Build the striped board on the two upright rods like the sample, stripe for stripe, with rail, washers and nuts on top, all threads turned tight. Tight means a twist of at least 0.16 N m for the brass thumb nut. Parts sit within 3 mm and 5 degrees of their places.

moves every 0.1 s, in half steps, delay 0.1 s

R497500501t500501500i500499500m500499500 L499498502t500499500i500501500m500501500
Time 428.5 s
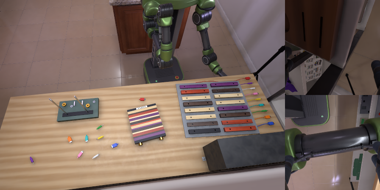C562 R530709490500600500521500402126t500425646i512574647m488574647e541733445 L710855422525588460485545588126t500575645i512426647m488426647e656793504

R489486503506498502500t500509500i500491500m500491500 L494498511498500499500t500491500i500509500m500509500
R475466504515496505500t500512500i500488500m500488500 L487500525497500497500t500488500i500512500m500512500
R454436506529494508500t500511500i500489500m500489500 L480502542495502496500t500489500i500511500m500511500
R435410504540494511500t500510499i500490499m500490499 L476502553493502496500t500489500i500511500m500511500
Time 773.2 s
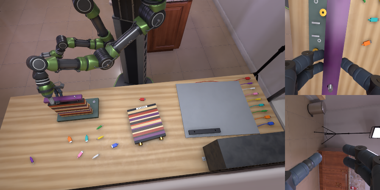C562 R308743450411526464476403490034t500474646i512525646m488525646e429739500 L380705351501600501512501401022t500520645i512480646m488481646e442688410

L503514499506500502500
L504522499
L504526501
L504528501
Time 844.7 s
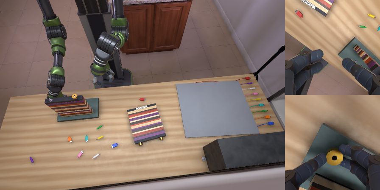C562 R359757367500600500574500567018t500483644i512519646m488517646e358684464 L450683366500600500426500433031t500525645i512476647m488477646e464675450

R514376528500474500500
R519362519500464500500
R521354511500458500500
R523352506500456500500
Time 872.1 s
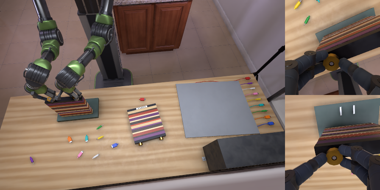C562 R368702349500600500600500510018t500483643i512518645m488518645e367668433 L403702354500600500407500537018t500518643i512485646m488482646e444657430

hold
R504498501t500514495 Lt500484494i500514495m500512496
Rt500515494i500486495m500486495 Lt500481492i500516494m500515495
Rt500518492i500484494m500484494 Lt500479490i500518492m500517493
Rt500521491i500483494m500483493 Lt500478490i500519492m500518493
Rt500522490i500482493m500482493
hold
Rt500517493i500486495m500486495 Lt500483493i500514494m500513495
R504496501500498500500t500506498i500495499m500495499 L503498503500496500500t500494498i500505498m500505498
R504496501500494500500t500499500i500501500m500501500 L503498503500492500500t500501500i500499500m500499500
R504498501500482500500t500498500i500502500m500502500 L503498503500482500500t500502500i500498500m500498500
R502498501500466500500 L503498503500468500500i500499500m500499500
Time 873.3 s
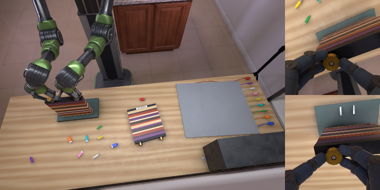C562 R368702349500600500599500511020t500481644i512518646m488518646e367668433 L403702353500600500406500535020t500519644i512484646m488482646e444657430

R501498503500432500500 L501500503500434500500
R501498503500400500500 L501500503498400499500
R501500503498376499500 L501498503498376499500
R501498503498368499500 L501496503498366499500t500498500
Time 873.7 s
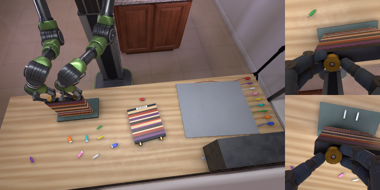C562 R369702349501600501590499544023t500480644i512520646m488519646e366672437 L404702353501600501400501502023t500521644i512482646m488480646e445662435

R501498503498364499500t500502500 L501496503499364502500
R501498503497372501500 L500498500497372501500t500498499
R502498501496410501500t500502499 L500498500497410501500t500498499
Ri500499500 L500498500497452501500t500498499
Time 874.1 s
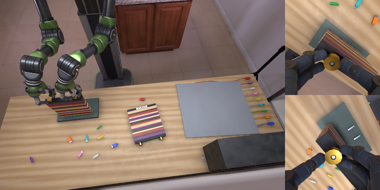C562 R369702349500600501531499595023t500480644i512520646m488519646e361677445 L404702353500600501428501430023t500521644i512482646m488480646e445669444

R501498503498484499500
hold
Lt500501500m500502499
R499498502i500497499
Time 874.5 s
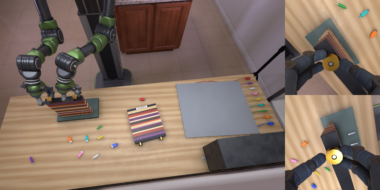C562 R369702349500600500511500599023t500481644i512521646m488520646e360678447 L404702353500600500445500417022t500520643i512482646m488479646e444670445

hold
Li500501499m500502499
R499500504i500497499 Lt500498500
Lm500503499
Ri500496499 Li500502500m500503500
Rt500501500
Lt500498500
R499498502
hold
R499498502500502500500t500504499i500496499m500496499 L499500502500502500500t500496500i500506499m500506499
R499498502500506500500t500511497i500491498m500490497 L499500502500506500500t500488496i500512496m500512496
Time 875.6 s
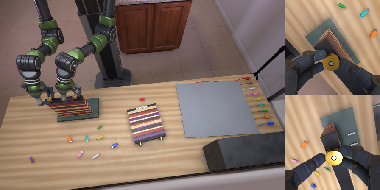C562 R369702349500600500511500599022t500481644i512519645m488520646e360678447 L404702353500600500444500417021t500519644i512482646m488480646e444670445

R499498502500516500500t500516494i500487496m500486495 L501500504500516500500t500480491i500518493m500518493
R499498502500528500500m500487496 L499500504500528500500t500479489i500520491m500520492
R499498502500554500500t500515494i500487496m500486496 L499498504500554500500t500478490i500520492m500520492
R499498502500586500500 L501498504500586500500
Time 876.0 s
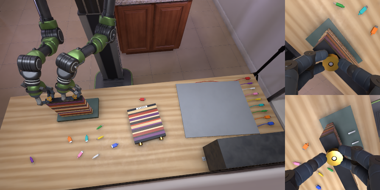C562 R369702349501600500522500597018t500483643i512518645m488518646e360677446 L404702353500600500435500424017t500517643i512484646m488482646e444670445

R501498504500614500500 L501498504500614500500m500521492
R501498503500628500500t500516493i500485495m500484494 L501498504499628502500
R501500503499632502500t500519492i500483494m500482493 L501498503501632503500
R501498503501632503500t500522490i500481493m500480492 L501498503501632503500t500479490i500518493m500519493
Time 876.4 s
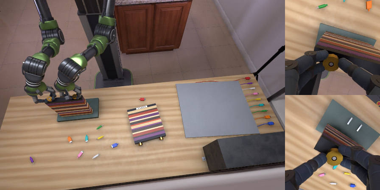C562 R368702349502600500577499564018t500483643i512518646m488518646e364675442 L403702353501600500402501479017t500517643i512485646m488482646e445666439

R499498502501610503500 L503498505501608503500
R499498502501568503500 L503498505501566503500
Rt500521490 L503498505
R501498503 L503498505500508500500t500480491i500517493m500518493
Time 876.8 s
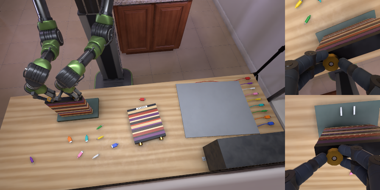C562 R368702349501600500599499511017t500483643i512518646m488518646e367669434 L403702353500600500407500535017t500517643i512485646m488482646e444657430

hold
hold
hold
R502498501500496500500t500515494i500486495m500486495 L503498503500496500500t500485494i500512495m500513495
R502498501500492500500t500505498i500495498m500495498 L503498503500492500500t500495499i500504499m500505499
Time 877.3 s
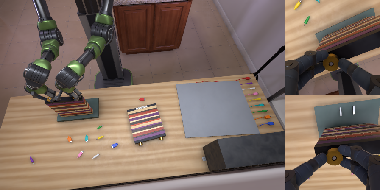C562 R368702349500600500600500510017t500483643i512518646m488518646e367668433 L403702353500600500407500538017t500517643i512485646m488482646e444656430

R502498501500482500500t500499500i500501500m500501500 L503498503500482500500t500501500i500499500m500499500
R502498501500466500500t500498500i500502500m500502500 L503498503500466500500t500502500i500498500m500498500
R502500501500432500500 L503500503501430498500
R501500503498398499500 L503500503501396498500
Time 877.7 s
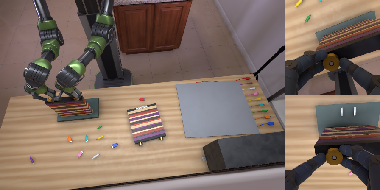C562 R368702349500600500598500519022t500481644i512520646m488519646e367669434 L403702353500600500404500529021t500520644i512483646m488480646e445658431

R501500503498376499500 L501500503500374500500
R501498503498366499500i500499500 L501498503498366499500
R501498503497364501500 L501498503498364499500t500498499
R501498503497372501500t500501500 L500496500497372501500
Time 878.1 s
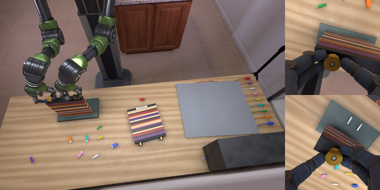C562 R369702349501600501558499582023t500480644i512521646m488520646e362676444 L404702353501600501411501454023t500521644i512482646m488480646e445668442

R502498501496410501500 L500498500497410501500
Rt500502499 Lt500498499
R501498503498484499500 L501498503498484499500
L501498503
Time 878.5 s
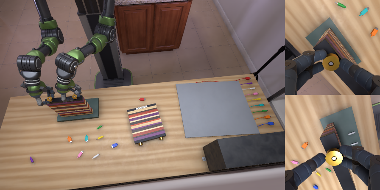C562 R369702349500600500513500599023t500481644i512520646m488520646e360678447 L404702353500600501443500418022t500520643i512482646m488479646e444670445

hold
R499498502m500499500
R499498502500502500500t500495502i500496500m500501500 L501498503500502500500t500496499i500506498m500506498
R499498502500506500500 L501498503500506500500t500486495i500514495m500514495
R501498503500516500500i500499500 L501498503500516500500t500478491i500520492m500520493
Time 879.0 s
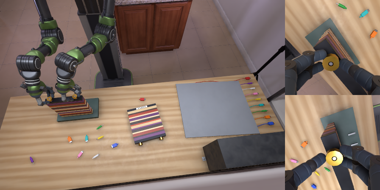C562 R369702349500600500511500599023t500480643i512520646m488521646e360678447 L404702353500600500444500417022t500519643i512482646m488480646e444670445

R501498503500528500500t500508498i500495498m500493498 L499498502500528500500
R501498503500554500500t500519493i500487495m500485495 L499498504500554500500t500481492i500517493m500517494
R501498503502588501500t500526488i500481492m500479492 L501498504500586500500t500487495i500513495m500512496
R501498503502614501500t500521490 L501498504501614503500
